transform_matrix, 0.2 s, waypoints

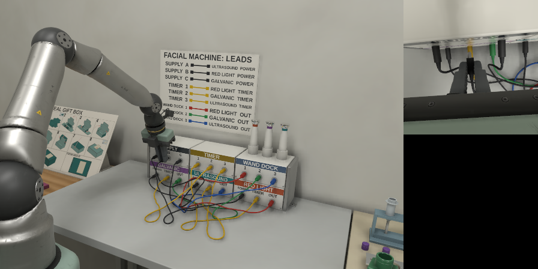R 651 109 114, 35 3 -94, 10 -100 1, 10. Base. Camera -280 -630 509, 82 51 -25, 53 -84 4
matrix: 0.931 0.099 0.351 0.651 0.095 -0.995 0.027 0.109 0.352 0.008 -0.936 0.114; gripper: 0.010
base: 0.000 0.000 0.000

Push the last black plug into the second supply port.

matrix: 0.933 0.098 0.345 0.659 0.094 -0.995 0.030 0.110 0.346 0.004 -0.938 0.111; gripper: 0.000
